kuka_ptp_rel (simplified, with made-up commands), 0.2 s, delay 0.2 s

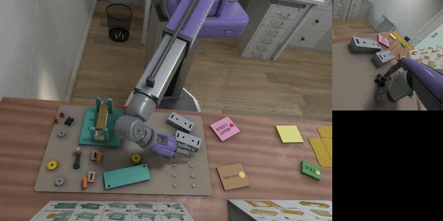R joints 36 74 194 37 -96 -121, 577 -253 26, 1 10 -99, 15 98 11, 72, tips 20 24 122, 21 72 123, 4 150 97, -18 141 93, -17 29 64. Torso joints 697. Base. Camera 885 -457 766, -52 28 -81, 23 96 18

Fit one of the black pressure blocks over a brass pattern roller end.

GRIP(56.6)
SET_thumb({thumb_x 0.1, thumb_y 17.9, thumb_z -1.5})
SET_index({index_x 0.0, index_y -11.9, index_z -2.5})
